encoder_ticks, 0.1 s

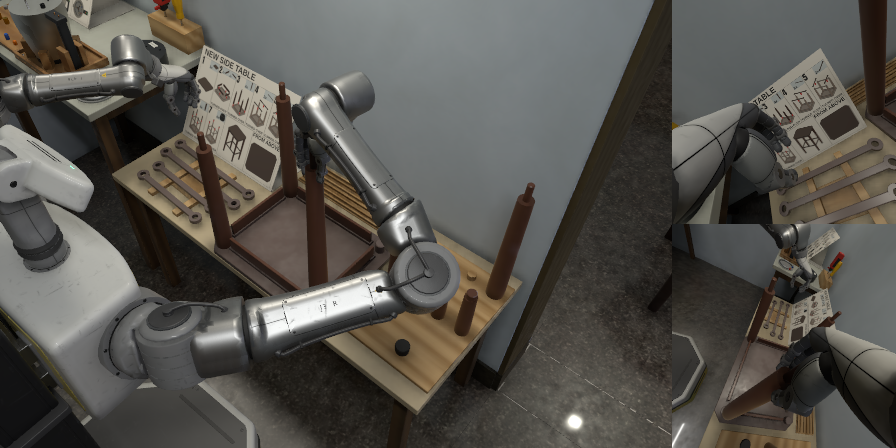R joints 79 57 -44 115 106 -85 7, 552 -108 410, -13 -13 -98, 30 94 -17, 28, tips 15 28 134, 25 72 135, 6 73 136, -11 67 132. L joints 44 84 -41 114 64 -63 46, 645 438 272, 0 0 -100, -100 0 0, 36, tips 14 -24 134, 25 -77 135, 6 -76 135, -11 -77 132. Torso joints 515. Base. Camera -103 -698 1218, 52 42 -74, 63 -78 0
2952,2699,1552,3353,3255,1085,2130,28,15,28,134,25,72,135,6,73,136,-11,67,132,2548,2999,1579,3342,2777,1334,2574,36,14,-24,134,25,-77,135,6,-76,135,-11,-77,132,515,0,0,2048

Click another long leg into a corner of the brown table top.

2939,2697,1552,3381,3263,1091,2134,13,17,65,120,22,49,127,6,59,130,-11,67,132,2548,2998,1579,3342,2776,1334,2574,36,14,-25,134,25,-76,135,6,-77,135,-11,-76,132,515,0,0,2048
